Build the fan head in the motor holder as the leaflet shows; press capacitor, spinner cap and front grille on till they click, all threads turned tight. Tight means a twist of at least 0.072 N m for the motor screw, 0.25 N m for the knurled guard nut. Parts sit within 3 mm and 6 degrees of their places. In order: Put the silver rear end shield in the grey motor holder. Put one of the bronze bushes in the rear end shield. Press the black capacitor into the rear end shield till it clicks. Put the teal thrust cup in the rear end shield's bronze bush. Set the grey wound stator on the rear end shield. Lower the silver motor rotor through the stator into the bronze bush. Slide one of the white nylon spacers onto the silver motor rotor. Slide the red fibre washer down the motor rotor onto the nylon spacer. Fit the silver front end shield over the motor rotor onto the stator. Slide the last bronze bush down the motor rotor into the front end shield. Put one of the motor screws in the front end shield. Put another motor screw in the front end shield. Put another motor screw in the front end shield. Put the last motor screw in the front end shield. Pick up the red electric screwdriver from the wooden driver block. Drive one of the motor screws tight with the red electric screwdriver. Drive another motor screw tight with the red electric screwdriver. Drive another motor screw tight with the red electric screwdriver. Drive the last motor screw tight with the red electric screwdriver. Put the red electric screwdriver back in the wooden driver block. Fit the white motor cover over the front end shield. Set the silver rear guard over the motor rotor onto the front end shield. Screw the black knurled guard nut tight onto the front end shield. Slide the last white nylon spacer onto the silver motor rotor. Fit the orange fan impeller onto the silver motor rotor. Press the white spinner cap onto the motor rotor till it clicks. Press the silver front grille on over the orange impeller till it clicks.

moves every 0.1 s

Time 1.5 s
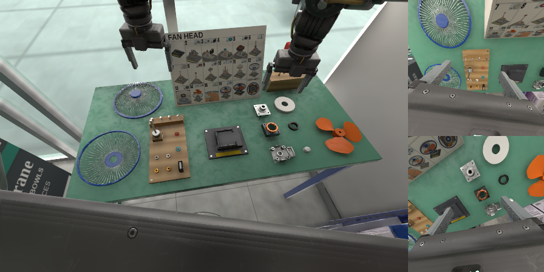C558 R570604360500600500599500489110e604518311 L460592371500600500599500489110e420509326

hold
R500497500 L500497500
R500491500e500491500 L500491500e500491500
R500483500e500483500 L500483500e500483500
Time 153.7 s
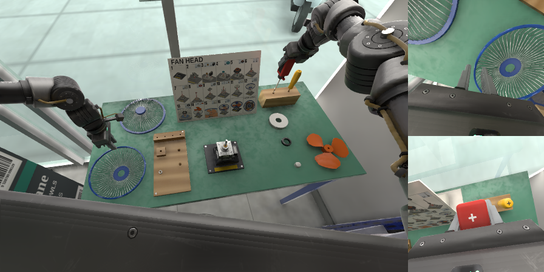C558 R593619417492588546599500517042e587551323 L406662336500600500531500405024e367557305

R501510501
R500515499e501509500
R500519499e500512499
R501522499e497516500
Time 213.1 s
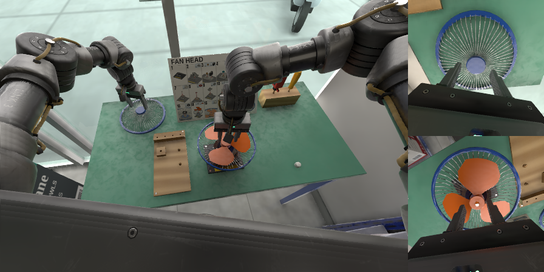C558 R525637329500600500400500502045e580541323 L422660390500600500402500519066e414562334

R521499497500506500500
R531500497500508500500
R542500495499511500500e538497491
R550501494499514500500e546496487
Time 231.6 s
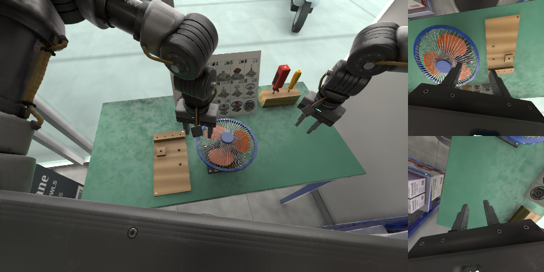C558 R592627335500600500430500572034e633533297 L499618323501600500402500520062e442523334

L457492488
L464496490
L473499493
L483501496
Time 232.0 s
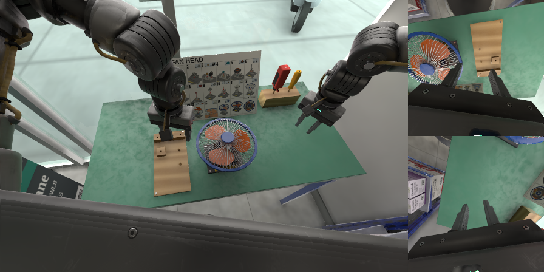C558 R593627335500600500430500572034e633533297 L481615318500600500402500520062e427521333

L491502498
L497504499
L499504499
hold
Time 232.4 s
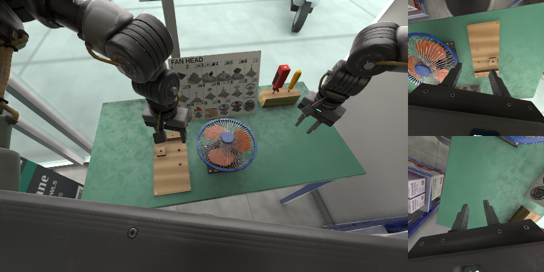C558 R592627335500600500430500572034e633533297 L479617317500600500402500520062e425522332

L500501500
hold
hold
hold
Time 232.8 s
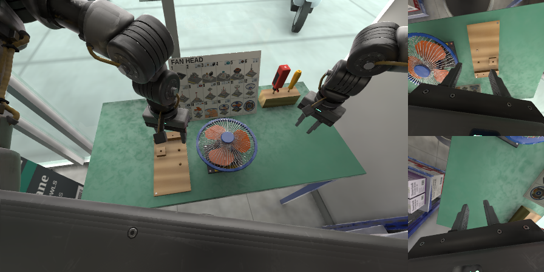C558 R592627335500600500430500572034e633533297 L479617317500600500402500520062e425523333

hold
hold
hold
hold
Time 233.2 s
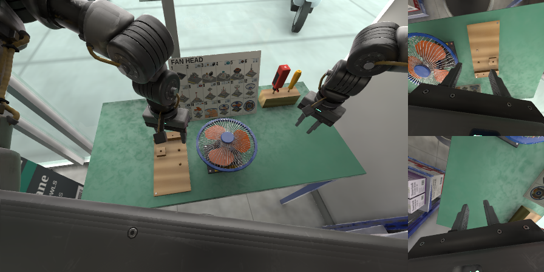C558 R592627335500600500430500572034e633533297 L479617317500600500402500520062e425523333

done
